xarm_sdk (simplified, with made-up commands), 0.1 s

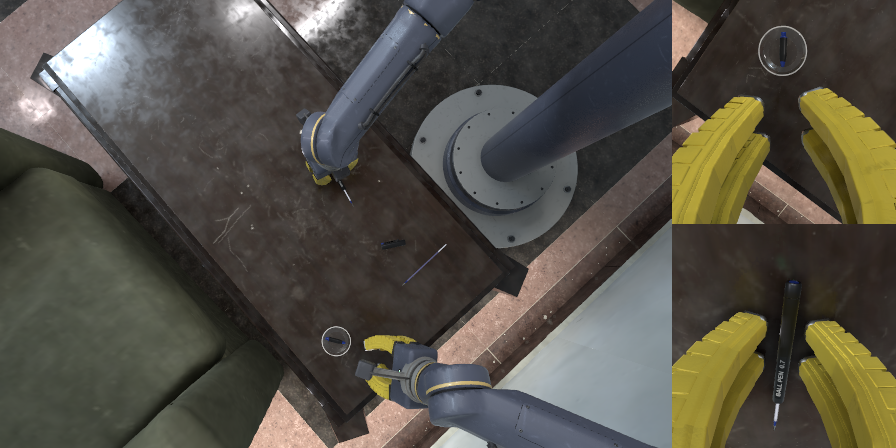R 527 -58 6, 0 0 -100, -98 -18 0, 25. L 571 330 142, 39 -17 -91, -41 -91 0, 23. Camera 579 149 982, -2 -9 -100, -95 31 -1
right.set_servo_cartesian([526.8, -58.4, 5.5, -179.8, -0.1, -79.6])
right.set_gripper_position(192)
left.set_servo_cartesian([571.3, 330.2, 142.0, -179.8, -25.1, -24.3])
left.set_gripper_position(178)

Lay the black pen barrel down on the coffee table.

right.set_servo_cartesian([526.9, -58.4, 8.5, -179.9, -0.1, -79.6])
right.set_gripper_position(264)
left.set_servo_cartesian([571.6, 330.1, 142.0, -179.8, -25.1, -24.3])
left.set_gripper_position(169)
